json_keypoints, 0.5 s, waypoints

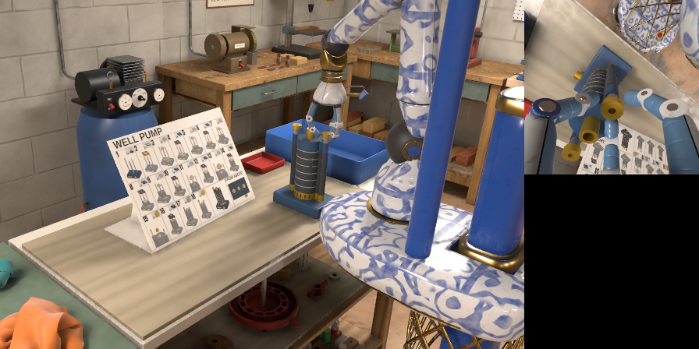R 361 -109 259, 0 0 -100, -13 99 0, 34, tips 0 -25 146, 22 13 147, -22 12 146. Base. Camera -424 1081 737, 60 -70 -40, -75 -66 4
{"arm": {"points": [361.5, -108.5, 379.4, 364.7, -135.6, 259.4, 357.9, -81.6, 259.4], "thumb": [0.0, -25.2, 146.3], "index": [22.1, 13.1, 146.9], "middle": [-21.6, 12.4, 146.4]}, "base": [0.0, 0.0, 0.000]}

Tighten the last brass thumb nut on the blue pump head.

{"arm": {"points": [361.1, -108.6, 377.9, 375.7, -122.6, 257.9, 346.0, -94.8, 258.0], "thumb": [0.0, -17.4, 146.3], "index": [14.2, 8.4, 146.0], "middle": [-18.9, 11.8, 146.7]}}
